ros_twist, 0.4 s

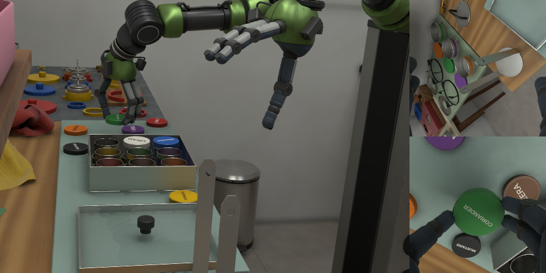R 499 -213 84, 0 1 -100, -70 71 1, 50, tips 0 -34 145, 12 34 146, -12 33 146. L 369 360 286, 62 31 -72, -65 -31 -69, 126, tips 0 75 145, 12 -74 147, -12 -74 147. Base. Camera 606 1110 457, -23 -93 -30, -97 22 7

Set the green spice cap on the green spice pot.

right_twist: {linear: {x: -0.033, y: 0.218, z: 0.015}, angular: {x: 0.01, y: 0.00, z: -0.02}}
right_gripper: {position: 0.036}
right_thumb: {thumb_x: 0.000, thumb_y: 0.000, thumb_z: 0.000}
right_index: {index_x: 0.000, index_y: 0.000, index_z: 0.000}
right_middle: {middle_x: 0.000, middle_y: 0.000, middle_z: 0.000}
left_twist: {linear: {x: 0.000, y: 0.000, z: 0.000}, angular: {x: 0.00, y: 0.00, z: 0.00}}
left_gripper: {position: 0.126}
left_thumb: {thumb_x: 0.000, thumb_y: 0.000, thumb_z: 0.000}
left_index: {index_x: 0.000, index_y: 0.000, index_z: 0.000}
left_middle: {middle_x: 0.000, middle_y: 0.000, middle_z: 0.000}
cmd_vel: {linear: {x: 0.000, y: 0.000}, angular: {z: 0.000}}
